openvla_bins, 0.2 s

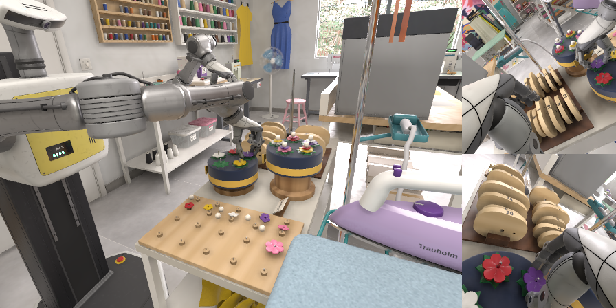R 58 -5 864, 4 92 39, 83 -25 50, 34, tips 14 25 134, 26 75 135, 7 76 135, -11 47 60. L -31 -238 1049, 5 92 38, -93 -10 36, 104, tips 9 10 133, 25 -112 135, 6 -113 135, -11 -113 131. Base. Camera 452, -5 -92 -38

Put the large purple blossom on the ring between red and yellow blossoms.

128 128 128 128 128 128 50 130 121 129 129 133 129 128 131 129 128 128 128 128 128 128 128 128 128 255 128 128 128 128 128 128 128 128 128 128 128 128 128 128 128
